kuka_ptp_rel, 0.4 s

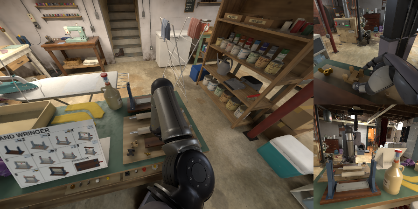R joints 111 44 -9 109 132 61 71, 123 -374 32, -55 -54 -64, -70 71 1, 24, tips 13 14 105, 13 64 106, 5 37 62, -8 34 56. Torso joints 829. Base. Head -56 46. Camera 96 -69 683, 39 -58 -72, -83 -56 0

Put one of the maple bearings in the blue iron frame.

PTP_REL {A1 -0.45, A2 0.11, A3 0.18, A4 -0.38, A5 -0.04, A6 -0.05, A7 -0.11}
GRIP(1.5)
SET_thumb({thumb_x 0.2, thumb_y 8.8, thumb_z -2.7})
SET_index({index_x 1.0, index_y -10.8, index_z -2.6})
SET_middle({middle_x 0.0, middle_y -0.1, middle_z -3.0})
SET_ring({ring_x 0.0, ring_y 0.9, ring_z -1.9})
